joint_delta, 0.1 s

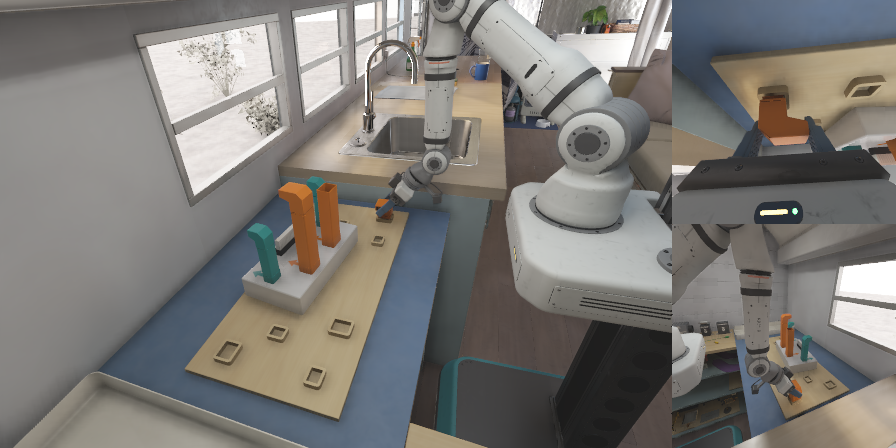R joints 34 51 133 -30 -43 -3, 494 -200 63, 65 -2 -76, 4 100 0, 58. Torso joints 610. Camera 315 735 628, 28 -79 -55, -95 -30 -6

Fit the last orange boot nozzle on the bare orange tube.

R500493503498502502494
